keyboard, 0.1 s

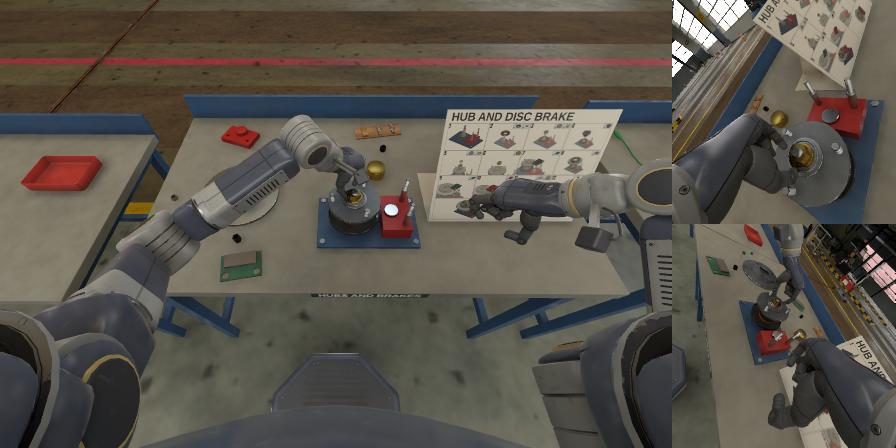R 308 447 278, 0 100 0, -71 -1 71, 28, tips 17 17 107, 16 77 107, 6 43 74, -10 41 66, -21 40 59. L 33 512 437, 0 100 0, -64 0 -77, 19, tips 15 -23 124, 15 -70 125, 7 -43 74, -10 -40 65, -21 -39 60. Base. Head 0 57. Camera 654, 0 84 54, 100 0 0

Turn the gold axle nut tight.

L> d9 s12 x1
